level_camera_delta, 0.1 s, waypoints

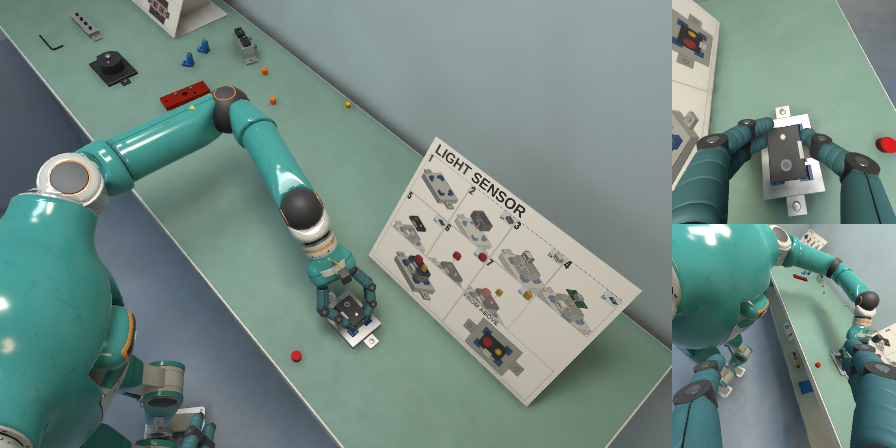R -224 698 127, -19 51 84, 83 -37 41, 126, tips 0 -75 146, 12 74 147, -12 74 147. L 40 900 422, 41 78 -47, -85 15 -50, 31, tips 0 26 146, 12 -19 146, -12 -26 147. Base. Camera 956, 0 82 57, 100 0 0

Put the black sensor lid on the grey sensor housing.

R500500500 L500501500500499500506t500504500i500495500m500497500 B500500500
